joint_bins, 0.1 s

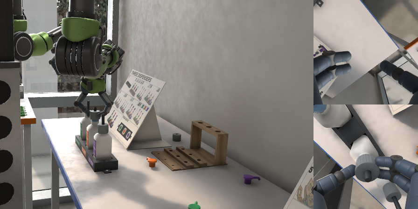R joints -39 -15 110 36 -93 93, 265 -1 146, 5 -6 -100, 62 -78 8, 27, tips 0 -22 129, 12 22 130, -12 22 130. L joints 18 -7 118 -42 -107 -102, 367 385 242, 0 0 -100, -34 94 0, 45, tips 0 32 130, 12 -31 131, -12 -31 131. Torso joints 817. Base. Camera -479 -1051 464, 69 69 -20, 71 -70 5

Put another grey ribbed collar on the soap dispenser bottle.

128 128 127 128 129 127 25 128 128 128 128 128 128 128 128 128 128 128 128 128 128 128 91 128 128 128 128 128 128 128 128 128 128 128 128 128
